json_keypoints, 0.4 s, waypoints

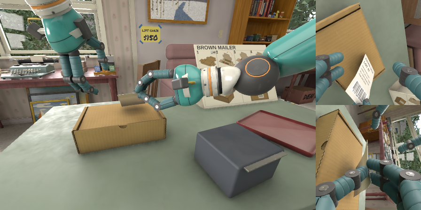R 522 -72 147, 57 79 -24, 31 6 95, 0, tips 0 -8 145, 12 6 146, -12 6 146. L 569 36 183, 47 -24 -85, 75 -40 53, 70, tips 0 44 146, 12 -43 147, -12 -44 147. Base. Camera 193 -24 250, 89 -24 -39, -26 -97 0
{"right": {"points": [453.2, -166.2, 175.7, 518.7, -72.6, 137.8, 525.0, -71.5, 156.8], "thumb": [0.0, -7.7, 144.9], "index": [11.5, 5.5, 146.4], "middle": [-11.5, 5.6, 146.5]}, "left": {"points": [512.7, 65.4, 285.0, 603.1, 18.3, 207.3, 535.7, 54.4, 159.4], "thumb": [0.0, 44.1, 145.6], "index": [11.5, -42.9, 146.6], "middle": [-11.5, -43.5, 146.8]}, "base": [0.0, 0.0, 0.000]}

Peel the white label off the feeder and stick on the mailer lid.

{"right": {"points": [478.4, -154.1, 166.7, 533.2, -61.2, 113.1, 544.3, -60.4, 129.7], "thumb": [0.0, -3.8, 142.8], "index": [11.5, 1.8, 145.2], "middle": [-11.5, 3.6, 145.5]}, "left": {"points": [512.5, 65.4, 285.2, 602.9, 18.2, 207.5, 535.7, 54.3, 159.6], "thumb": [0.0, 44.2, 145.7], "index": [11.5, -42.6, 146.5], "middle": [-11.5, -43.1, 147.1]}}
